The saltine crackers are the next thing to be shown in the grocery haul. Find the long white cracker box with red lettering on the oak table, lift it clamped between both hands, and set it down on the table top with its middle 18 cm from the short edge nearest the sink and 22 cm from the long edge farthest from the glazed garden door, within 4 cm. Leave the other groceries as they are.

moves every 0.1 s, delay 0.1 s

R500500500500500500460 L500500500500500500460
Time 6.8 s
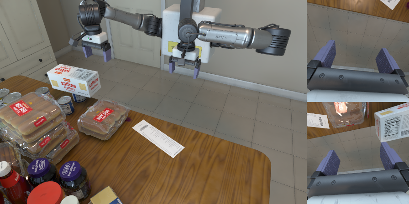C538 R433607459500600500411500545094e418574539 L526616439500600500411500545094e607582438

R493502503498499500460 L492501502499500502460
R482504508495499500460 L479503506497501504460
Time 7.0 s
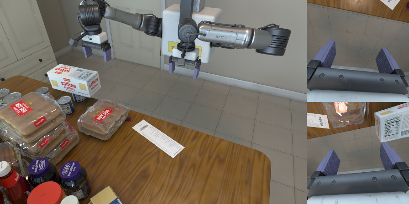C538 R433607459500600500411500545094e418574539 L525616439500600500411500545094e607582438

R466508516491498499500 L462505512494501507500
R452510523487496499500 L447506516492501510500
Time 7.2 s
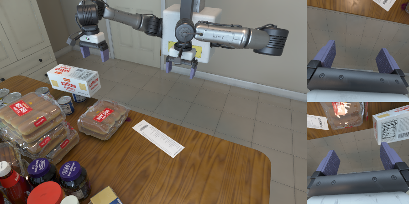C538 R429608461500600495410502544094e416575542 L520617440496600497411498546090e604582438

R444511526485495499500e474522552 L438506519491501512460e457496502
R443511527485495499500e478522552 L436506519491502513460e454496505
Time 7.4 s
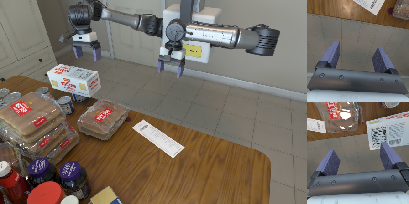C538 R418610467501599485409507541094e410580551 L508619444488599491412494547072e596582438

R444511526485496499460e482524549 L436504519491502513460e453497508
R445511526485496498460e486526546 L437504518490501513460e453500509
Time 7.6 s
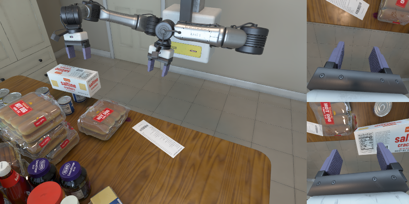C538 R406613472503597474408512536076e406584562 L495620448479597485413489549054e587581439

R443511526484496498460e490525543 L436504519490501513460e452500512
R443511527484495499460e493523539 L436505519490502513460e452502515
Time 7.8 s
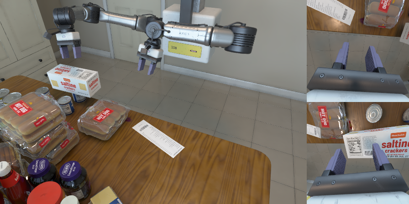C538 R394615478505593464407518532058e403590571 L482620452471593478415485550036e576581441

R444512527484496499460e496522534 L436506518490502513500e452504517
R445514526485496499460 L437507518491501513500e452506520
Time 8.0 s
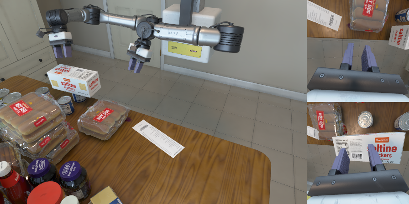C538 R382617484508588453406522526040e401595580 L468622456462588473417481553018e566581444

R446516526485496499464 L438510518491501513500e453509522
R446519525484495499500 L438514518490502513500e454513524
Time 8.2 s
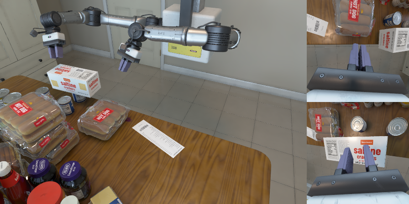C538 R371620489510582444406525521022e401599586 L455623460454583468419477554000e556582448

R451523524485496499500 L443517517490502512500e457516524
R458526521486496500500 L450521515491501511500e462519523
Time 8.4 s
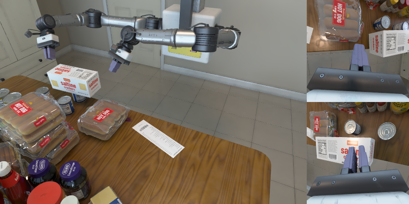C538 R359625494513575436405529514004e400603589 L442627464447576463422474557000e546585453

R470525515489497500500 L463520511493501510500e471518518
R482520508493498500500 L477517507495501507500e483514511
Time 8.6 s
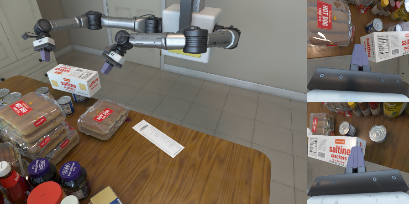C538 R351630499515569429405530509000e400606591 L432631467441570459425472559000e538588458

R492512503496499500500 L488510502
R498506500 L495504500499500502500
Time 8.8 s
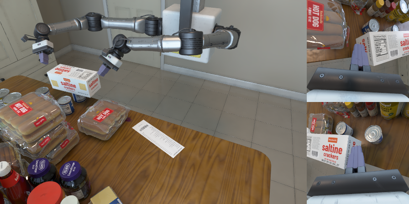C538 R348634500516566426405530507000e400608590 L428634469438566457426470561000e534592461

L499501500
R500500500 L501500500500500500500
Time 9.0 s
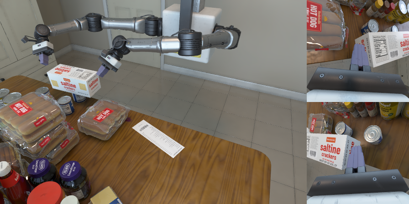C538 R348635500516565426405530506000e400609590 L428635469437565457427470561000e533593462

hold
hold
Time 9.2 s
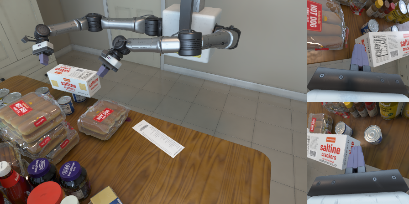C538 R348635500516565426405530506000e400609590 L428635469437565457427470561000e533593461

R501505500 L499505500
R502513499 L498514500
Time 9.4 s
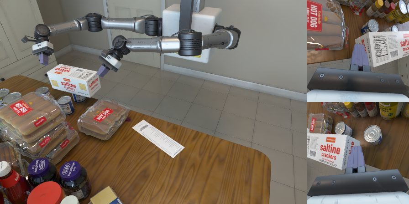C538 R348635500516565426405530506000e400609590 L428635468437565457427470561000e533593461

R505522499 L496523502
R508528498 L494528503
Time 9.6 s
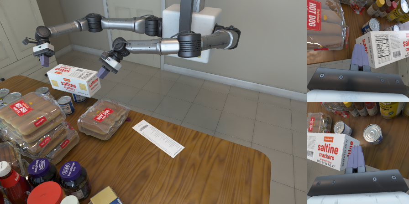C538 R348638500516565426405530506000e400609591 L427638469438565457427470561000e532594461

R512525496 L489525505e490515508
R517517494 L484518507e485511514
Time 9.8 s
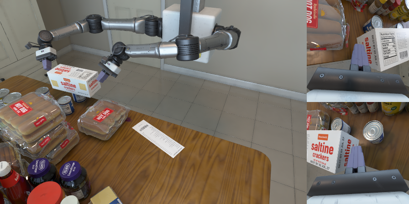C538 R350644499516565426405530506000e400611592 L426644469438565457427470561000e531598462

R518509493 L482509507
R516504494 L483504507
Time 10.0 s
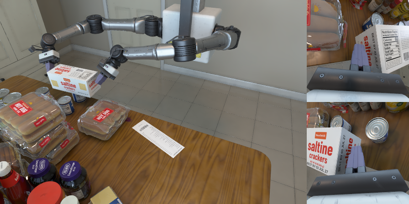C538 R354647498516565426405530506000e400612593 L422647471438565457427470561000e528601465

R512501495 L487501505
R508500497 L492500503
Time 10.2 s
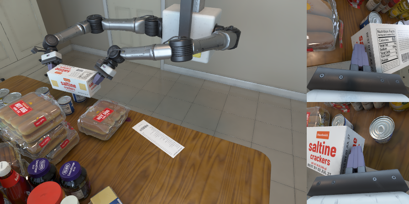C538 R357648497516565426405530506000e401612595 L419648472438565457427470561000e525602468

R506500497 L495499502
hold
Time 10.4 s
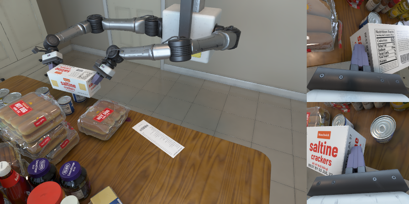C538 R358648497515565426405530507000e401612596 L418648472438566456426470560000e524603469

hold
R505499496 L497498503
R505493496 L497493503
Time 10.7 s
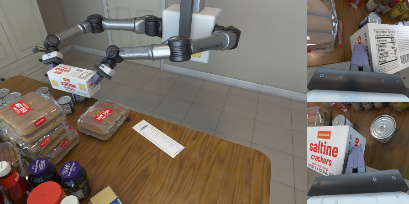C538 R358648497514566426405530508000e401612596 L418648472439566456426471560000e523603470

R505485496 L497485503
R506474495 L498473502
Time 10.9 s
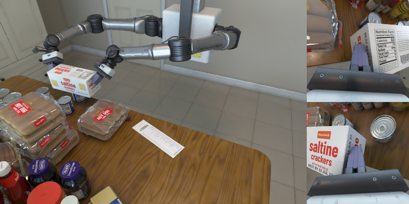C538 R358647497514566426405530508000e401612596 L418647472439566456426471560000e524603470

R509465493 L501464499e507479497
R519460486 L511460492e515473489
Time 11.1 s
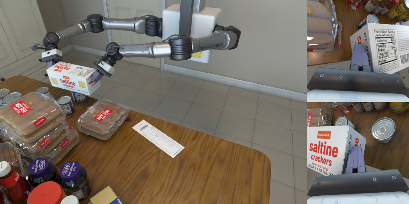C538 R358643497514566426405530508000e401611596 L418643472439566456426471560000e524600469

R531462478 L523462485e524473480
R542471471 L534471478e535478471
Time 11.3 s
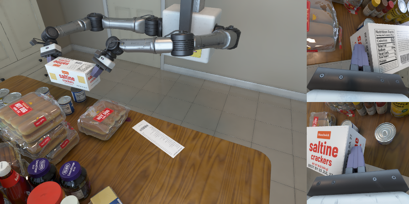C538 R360635495514566426405530508000e401610596 L421635471439566456426471560000e527595467

R549482468e499492493 L540482474e541485467
R552490467e499492490 L543490472e545491466
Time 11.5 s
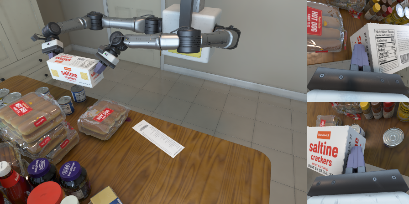C538 R368628490514566426405530508000e401608595 L428629466439566456426471560000e534590462

R552494467499499499500e499493487 L543493471500502501500e546492469
R552496467e499494484 L543496471e547495472
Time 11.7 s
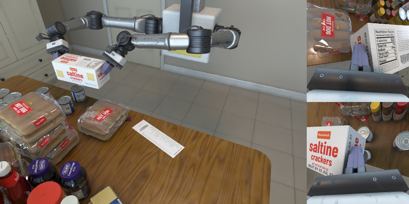C538 R377626484514566426405530508000e401606594 L438627459439566456426471560000e543587454

R553497467 L543497471501502501500e548498474
R553498468499499499500 L544498471501502501500e549500477
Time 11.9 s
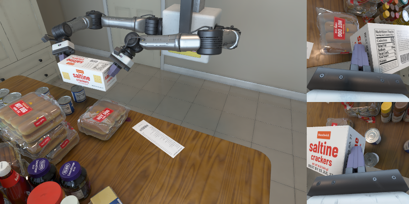C538 R387626478514566426405530509000e400605591 L447626453438566457426471561000e553586448

R553498467499500499500 L544498471e550500480
R553499468 L543499471500502501500e550502483
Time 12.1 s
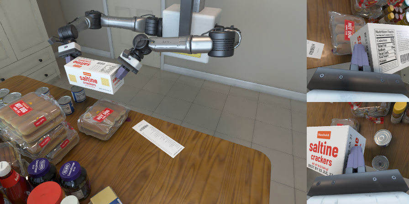C538 R397626472514566426405530509000e400604587 L457626446438566457427471561000e563586443

R553498468 L543499471500503501500e551502486
R553499468500500500500 L543499471e552503489
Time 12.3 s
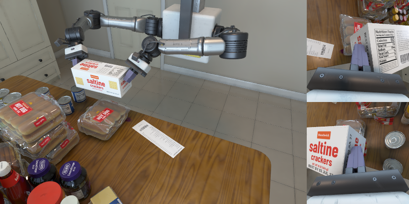C538 R407626466513565426405530510000e400602582 L466626440438566457427471562000e574586440

R553499468 L543499471e551505492
R553499468499500499500 L543499471500502501500e550505495
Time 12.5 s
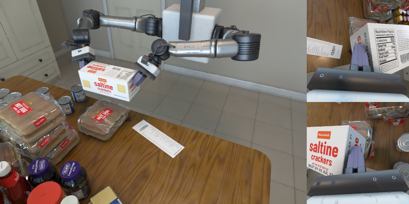C538 R416626460512566426405530511000e400599575 L476626433437566458428471563000e585587437

R554500468499500499500 L543500471500503501500e551505498
R554499469 L543499471
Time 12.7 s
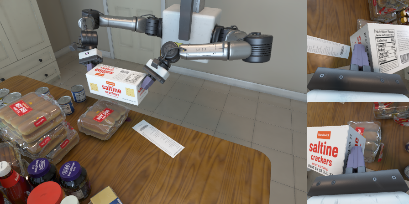C538 R426626454511566426405530512000e402597567 L486626427437566458428471563000e595588436

R554499469 L543500471501503501500
R553499468499500499500 L543499471
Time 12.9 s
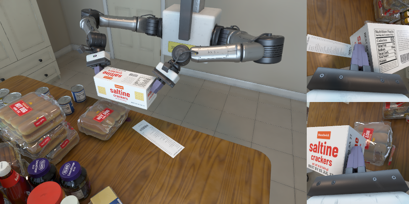C538 R436627448511566425405530513000e403595559 L495627420437566459429471564000e606589436

R553499468 L543500471e544508507
R553499468499500500500 L543500471500502501500e541506509
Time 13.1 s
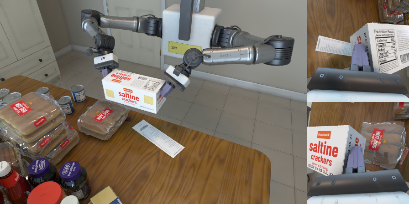C538 R446627442510566425406530513000e406593550 L505627414436566460429471565000e616591437

R553499468499500500500 L543499472500503502500e539506511
R553500468 L542499472
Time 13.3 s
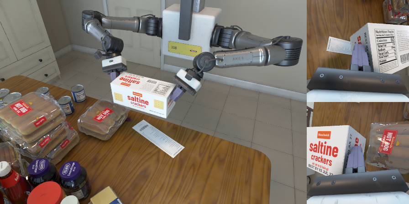C538 R456627435510566425406530514000e410592540 L514627407436566461430471565000e624592439

R554499469e531496455 L543499471500502501500
R553499469499500499500e534495456 L542499472
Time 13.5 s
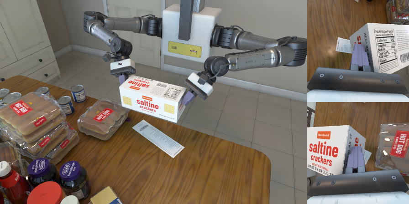C538 R466628429509566425406530515000e416591531 L524627400435566461431470566000e632594441

R553499468e537496457 L542499471500502501500
R553499468e539499459 L543499472
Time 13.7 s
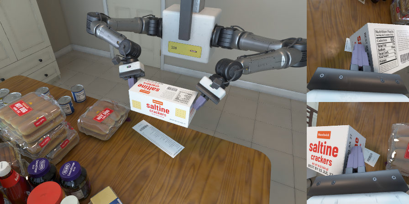C538 R476628423508566425406530516000e422590523 L534628394435566462431471566000e639596444

R553498468e542501461 L543500472
R553498468e544503463 L543499472
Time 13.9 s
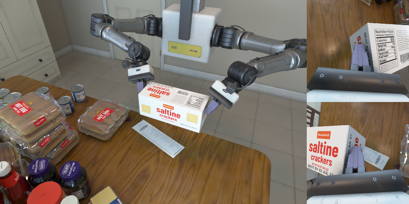C538 R485628417508566425406530516000e430590514 L543628387435566462431471567000e644598446

R552499468e546503466 L541498473
R550498470e545504470 L539498474
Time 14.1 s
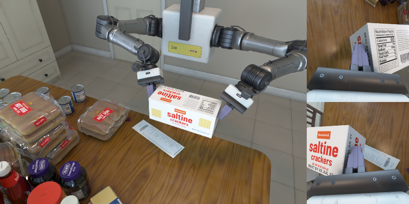C538 R495628411508566425406530516000e438590507 L553628381435566462431470567000e648601448

R545498474e542504475 L533499478
R534498481 L523498485
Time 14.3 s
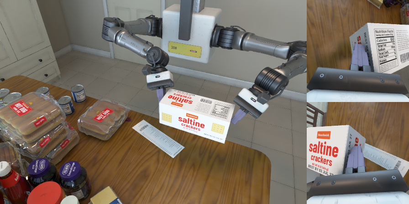C538 R504628404508566425406530516000e447591501 L563628375435566462431471566000e651602450

R524498487 L513499491
R514498493 L503499497
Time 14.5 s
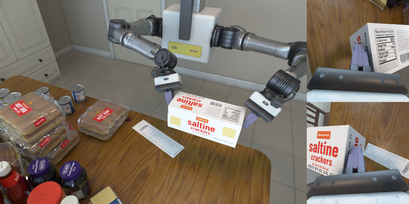C538 R511628400508566425406530516000e454591497 L569628371435566462431471566000e652603451

R508498496
hold
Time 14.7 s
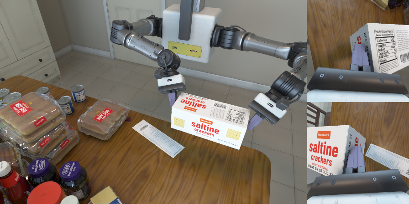C538 R513628399508566425406530516000e456592496 L571628370435566462431470566000e652604451

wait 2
B500501500
B500503500
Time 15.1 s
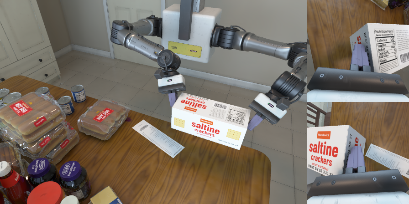C538 R513628399508566425406530516000e457592496 L571628370435566462431471566000e653604451

B500505500
B500507500
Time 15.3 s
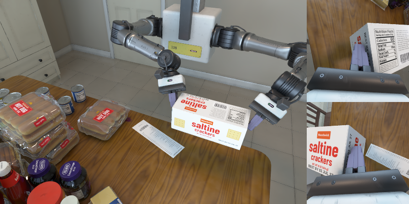C538 R513628399508566425406530516000e457592495 L572628370435566462431471566000e653604451

B500508500
B500509500
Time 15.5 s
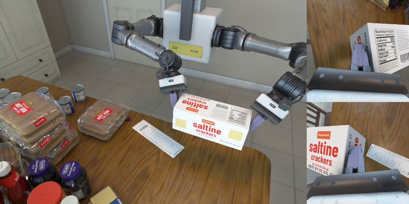C538 R515628398508566425406530516000e458592495 L573628369435566462431471566000e654604450

B500510500
B500510500
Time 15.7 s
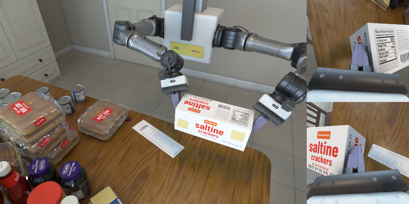C538 R516628397508566425406530516000e460592494 L575628368435566462431471566000e656604449

B500510500
B499509500
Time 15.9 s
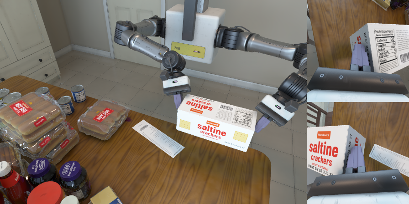C538 R518628396508566425406530516000e462592493 L577628367435566462431471566000e658604448

L494498502 B499508500
B500507500
